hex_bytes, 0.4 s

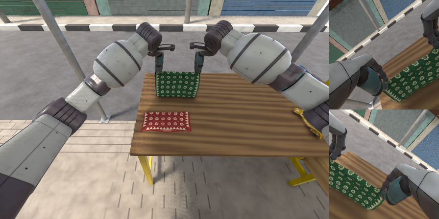R 194 408 669, 0 100 -1, 3 1 100, 0, tips 21 55 151, 29 70 154, 6 67 153. L -34 414 684, -1 100 1, -9 1 -100, 0, tips 22 -53 151, 30 -70 153, 6 -67 152. Base. Head 0 48. Camera 1415, 0 74 67, 100 0 0

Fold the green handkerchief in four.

80D697966800800800FFF80080080080080080080080080081096C966800800800FFA800800800800800800800800800800800800800800
